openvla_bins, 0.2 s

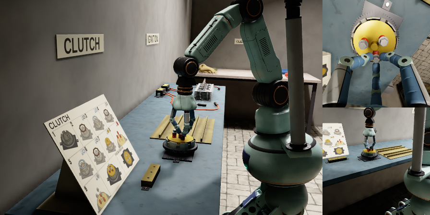R 87 92 1237, -2 97 24, 94 10 -34, 17, tips 0 -16 146, 14 9 146, -14 8 146. Base. Camera 476, 3 -97 -24

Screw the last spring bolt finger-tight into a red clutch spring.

128 128 128 128 128 128 18 128 131 128 126 127 128 130 127 128 128 128 128
